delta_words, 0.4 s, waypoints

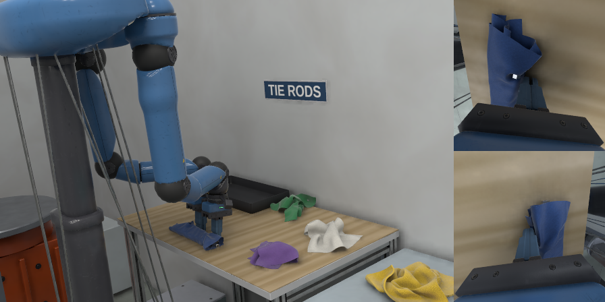R -98 671 1699, -10 99 -9, -79 -14 -59, 0. L -157 670 1798, -11 99 -8, 79 14 59, 5. Base. Camera 1544, -2 22 98, 100 9 0

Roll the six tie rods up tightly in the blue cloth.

R down 2 tipaway 0 open 6 L down 2 tipaway 0 open 4 B500500500
